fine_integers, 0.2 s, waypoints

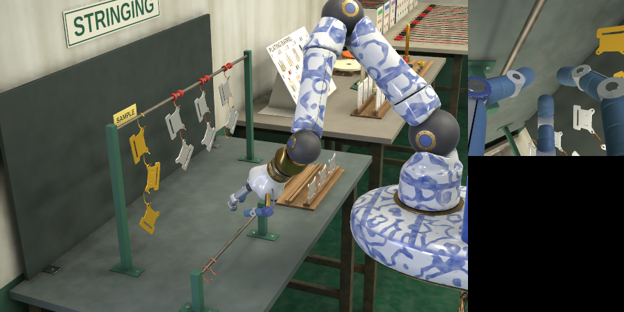R 467 174 147, 67 -13 -73, 74 2 67, 27, tips 0 -21 147, 19 10 147, -19 10 147. Base. Camera -138 1449 855, 40 -83 -38, -90 -42 -4
46668,17371,14659,17709,17253,5550,2662,0,-2137,14678,1865,1032,14718,-1854,1037,14690,0,0,0

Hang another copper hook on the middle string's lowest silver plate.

44603,22639,13706,17199,16566,6355,2674,0,-2144,14677,1878,1030,14714,-1858,1046,14685,4,-4,0
